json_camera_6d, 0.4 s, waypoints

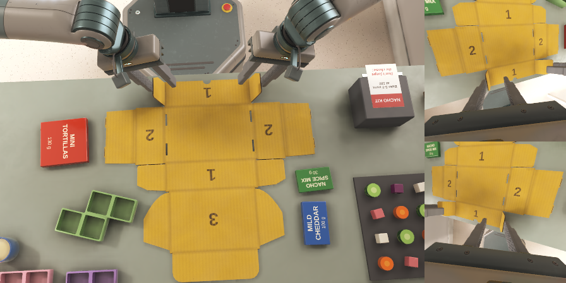R -125 -140 882, 30 26 92, -95 13 27, 50. L 99 -150 886, -30 28 91, -95 -4 -31, 50. Base. Camera 899, 1 -27 -96
{"right": {"position": [-0.125, -0.140, 0.882], "rotation": [0.047, 0.958, -0.284, -0.953, 0.128, 0.275], "gripper": 0.050}, "left": {"position": [0.099, -0.150, 0.886], "rotation": [0.046, 0.959, -0.281, -0.951, -0.044, -0.305], "gripper": 0.050}, "base": [0.000, 0.000, 0.000]}

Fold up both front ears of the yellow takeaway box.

{"right": {"position": [-0.073, -0.134, 0.912], "rotation": [0.046, 0.962, -0.269, -0.941, 0.132, 0.313], "gripper": 0.050}, "left": {"position": [0.048, -0.140, 0.915], "rotation": [0.047, 0.961, -0.271, -0.936, -0.052, -0.348], "gripper": 0.050}, "base": [0.000, 0.000, 0.000]}
